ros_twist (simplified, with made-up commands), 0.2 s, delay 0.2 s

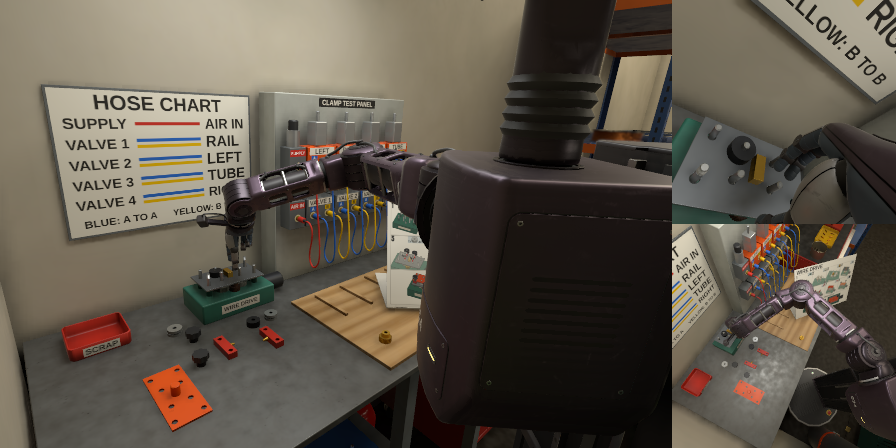R 478 -502 129, -1 1 -100, 37 -93 -1, 39, tips 12 13 104, 20 65 105, 6 65 105, -8 34 55, -18 33 49. Base. Camera 203 325 497, 4 -95 -30, -100 -5 4

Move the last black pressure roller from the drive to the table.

twist: {linear: {x: 0.071, y: -0.023, z: -0.056}, angular: {x: -0.01, y: 0.02, z: -0.18}}
gripper: {position: 0.039}
thumb: {thumb_x: 0.000, thumb_y: 0.000, thumb_z: 0.000}
index: {index_x: 0.000, index_y: 0.000, index_z: 0.000}
middle: {middle_x: 0.000, middle_y: 0.000, middle_z: 0.000}
ring: {ring_x: 0.000, ring_y: 0.000, ring_z: 0.000}
little: {little_x: 0.000, little_y: 0.000, little_z: 0.000}
cmd_vel: {linear: {x: 0.000, y: 0.000}, angular: {z: 0.00}}
